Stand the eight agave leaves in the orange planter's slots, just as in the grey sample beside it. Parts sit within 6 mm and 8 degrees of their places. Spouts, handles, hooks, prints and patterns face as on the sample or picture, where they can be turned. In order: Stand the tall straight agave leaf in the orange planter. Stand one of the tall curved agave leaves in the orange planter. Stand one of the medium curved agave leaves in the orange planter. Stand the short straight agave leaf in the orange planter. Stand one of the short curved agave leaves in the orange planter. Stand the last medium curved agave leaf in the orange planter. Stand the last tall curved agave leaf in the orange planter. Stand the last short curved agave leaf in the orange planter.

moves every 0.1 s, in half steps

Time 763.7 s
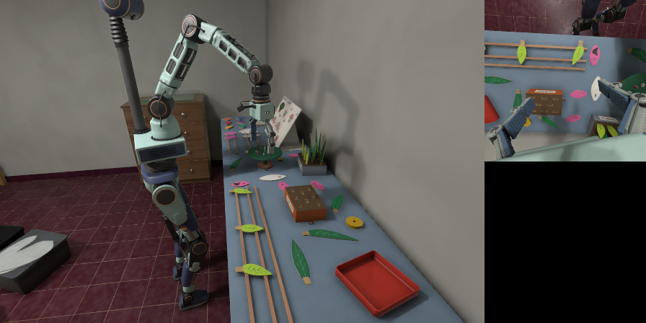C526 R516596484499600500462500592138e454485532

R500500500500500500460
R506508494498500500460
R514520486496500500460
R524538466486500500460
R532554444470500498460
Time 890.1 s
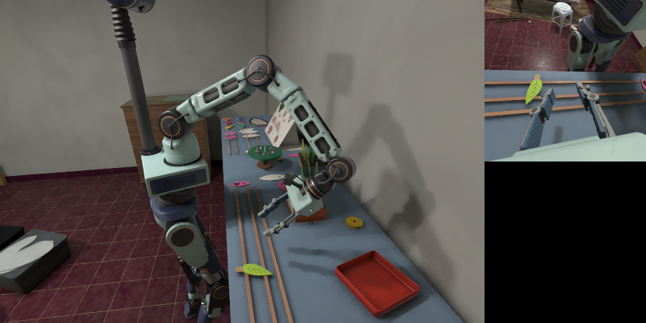C526 R512629402431570518490466593053e517524442

R460568426456554536500
R466568432462544532500
R474562442470532526500
R482548460482518514500
R492532478492506504500
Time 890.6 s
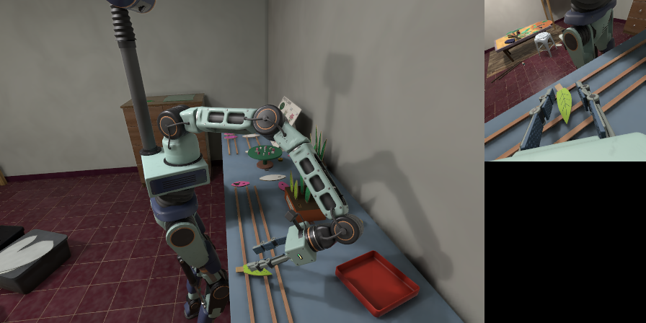C526 R504646385422557526531498595053e519555427

R498514490
hold
hold
R500500500
hold
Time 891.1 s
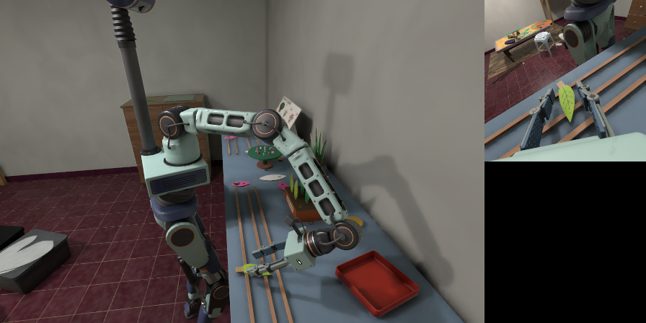C526 R503648384422557526531500595053e518557426

R502504496500498500500
R504508496
R504516498500498500500
R500522500
R500516500
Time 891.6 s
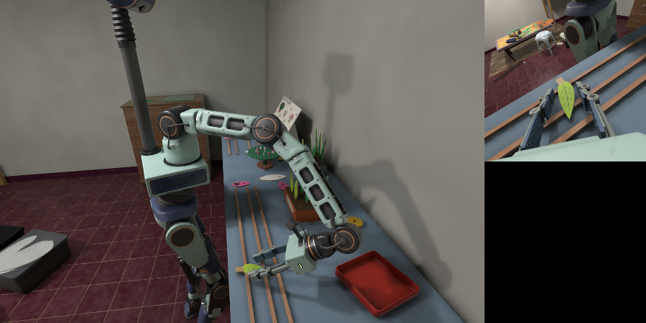C526 R504652383422557525530500596053e518560426

hold
R500500500
R500500500500500500479
hold
hold
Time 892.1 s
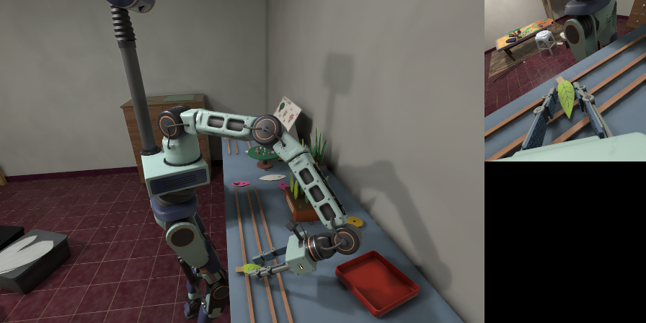C526 R504652383422557524530500595038e518561426

hold
hold
hold
R500500500500500500492
hold
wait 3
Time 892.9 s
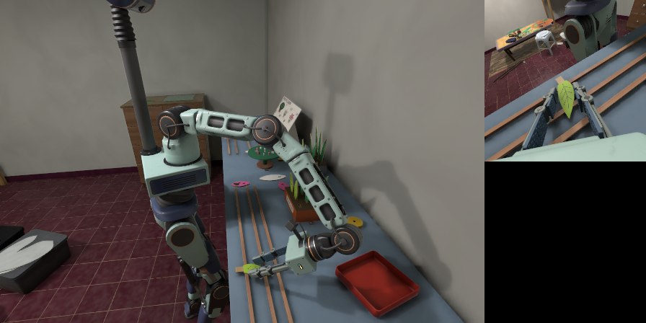C526 R504652383422557524530500596037e518561426

R500490500
R500476502500500498500
R508448510502502486500
R518424520504502472500
R530420538506502458500
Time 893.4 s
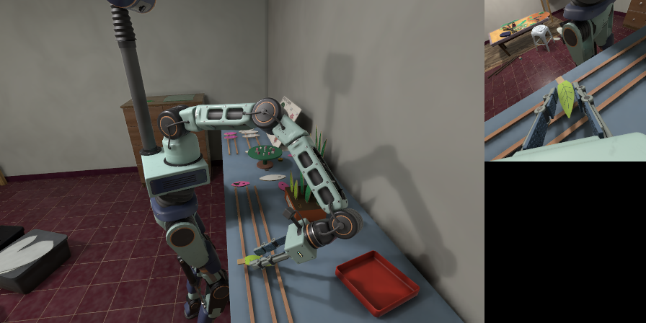C526 R506641385429565526530495595037e518545429

R538426554506502450500e470346544
R542440566508500448500
R546452574508500446500
R548464578508500446500
R548470580508500446500
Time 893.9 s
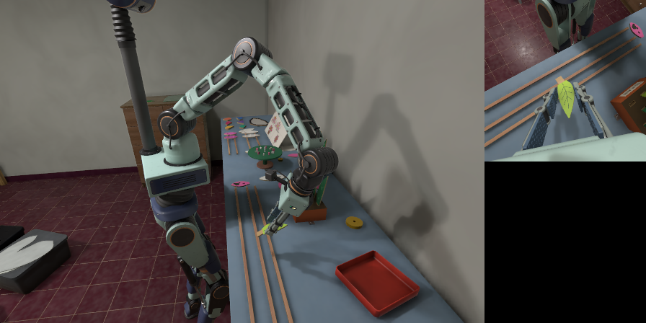C526 R518626404469590531523476594037e505507440

R550478582508500444500
R552484584508500442500
R554488584506500442500
R552494582504500444500
R552500580504500444500
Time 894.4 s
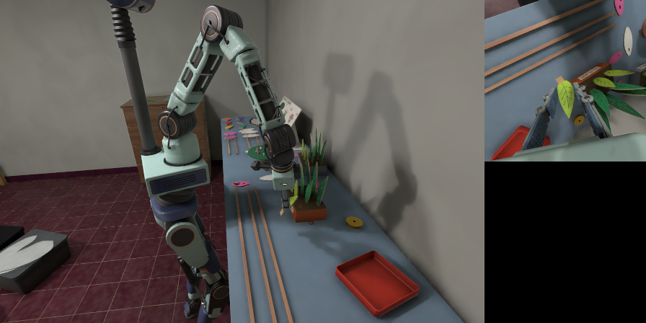C526 R532622427519592535505463593037e485488444

R552504576504500446500e468488476
R546508564504502454500
R540512554504504464500
R532512538502502478500
R524510526502500490500
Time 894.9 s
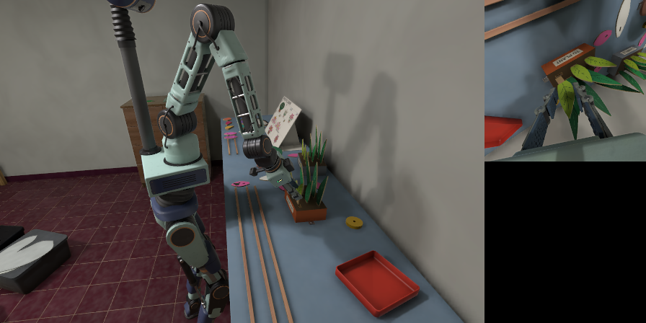C526 R544624444551578536493462592037e481488438

R512506514502500496500
hold
R500500500
hold
hold
hold
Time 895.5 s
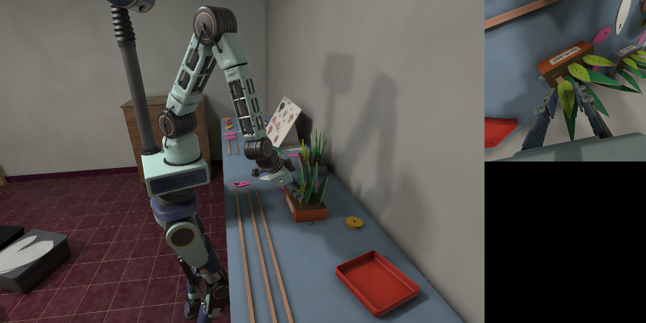C526 R545625445553577537492461592037e482488437

R500506500
R500512500
R500514500
R500514500
R500514500
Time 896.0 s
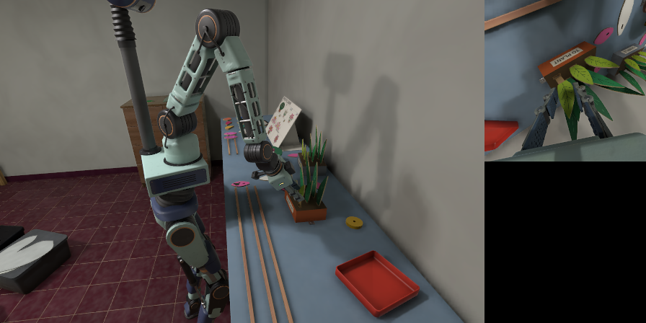C526 R545628445553577537492461592037e484490435

R500514500
R500514500
R500516500
R500518500
R500520500
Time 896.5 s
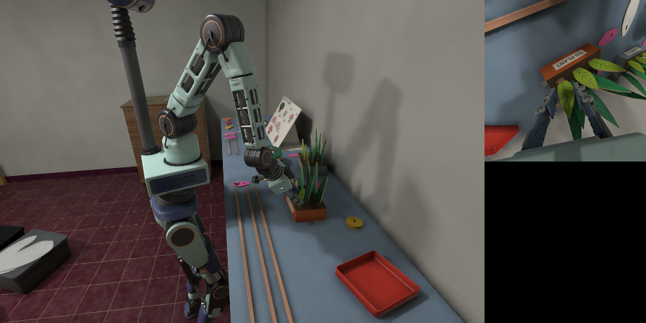C526 R545632445553577537492461592037e487494433

R500518500
R500516500
hold
R500504500498502500500
hold
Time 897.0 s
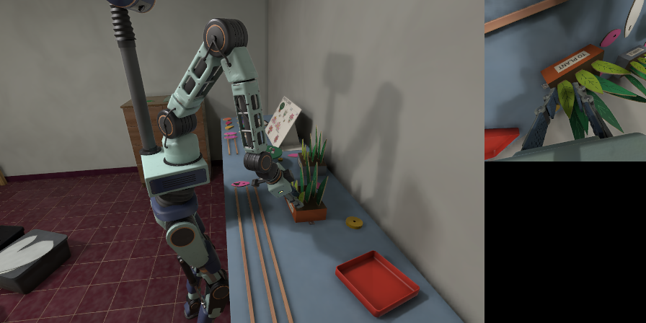C526 R545635446553576536492462592037e489496432

hold
R500500500500500500500
hold
hold
hold
R500500500500500500511
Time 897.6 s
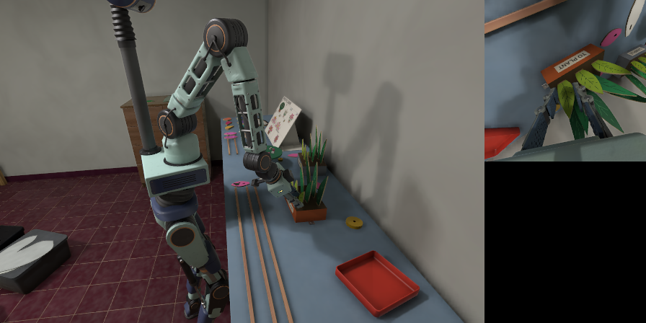C526 R545635446554576536493462592037e489496432

hold
hold
hold
hold
R496496496
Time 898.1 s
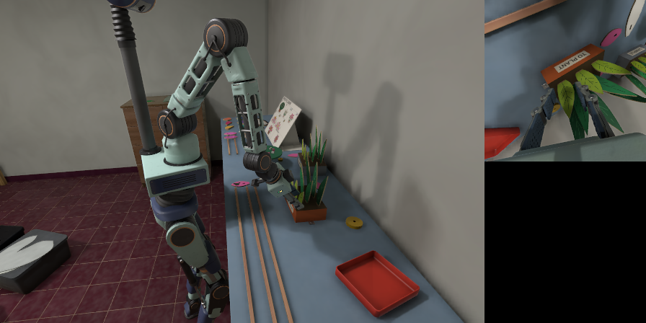C526 R545635446554576536493462592049e489496432

R490488492
R476462486500500502500
R462434480
R458416482
R460414490
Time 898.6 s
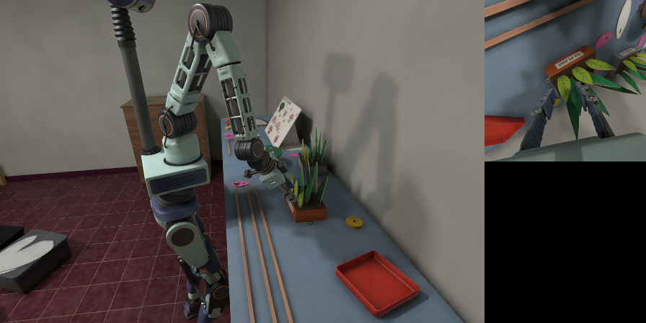C526 R538622442553577536493462592049e477485438

R472432494
R482454496
R492480498
R498494500
hold
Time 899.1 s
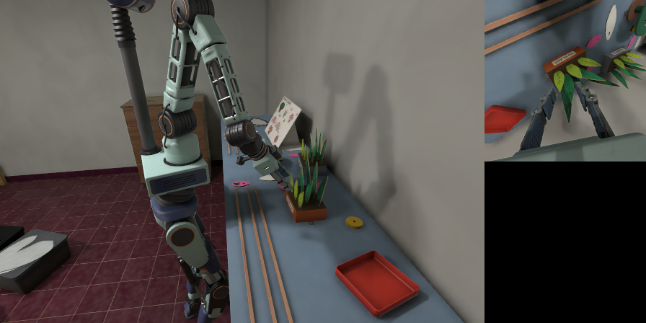C526 R533611441553577536493462592049e467479445

hold
hold
hold
hold
hold
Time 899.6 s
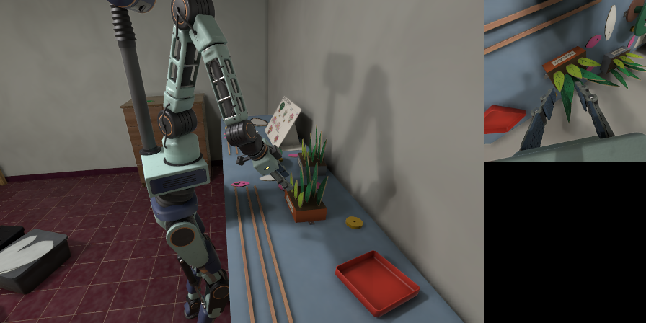C526 R533611441553577536493462592049e467479445

hold
hold
hold
hold
hold
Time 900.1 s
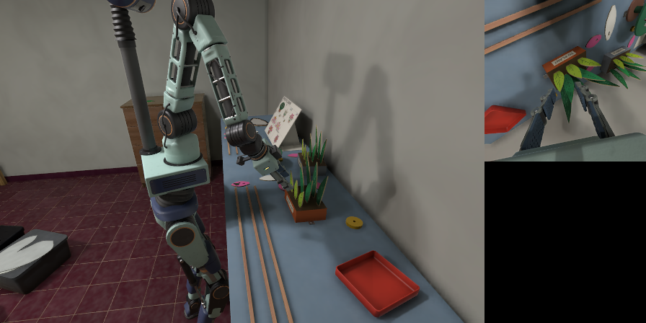C526 R533611441553577536493462592049e467479445

done
